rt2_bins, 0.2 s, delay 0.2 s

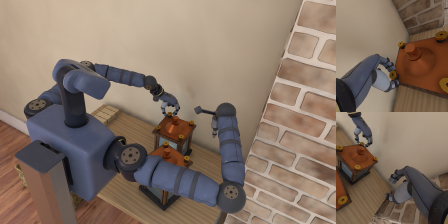R 476 -366 1204, 5 2 -100, 94 34 6, 37, tips 15 21 125, 23 72 125, 6 73 125, -10 40 66, -21 39 59. L 614 -69 1074, 3 -4 -100, -64 77 -5, 32, tips 16 -23 124, 24 -71 125, 7 -71 126, -10 -41 61, -22 -40 55. Base. Camera -450 -607 1994, 71 36 -61, 51 -86 7

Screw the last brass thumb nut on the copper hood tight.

0 128 128 128 128 128 128 158 128 128 128 128 128 128 128 128 128 128 128 128 128 128 128 128 127 128 128 128 198 168 128 128 128 128 128 128 128 128 128 128 128 129 128 128 128 128 128 128
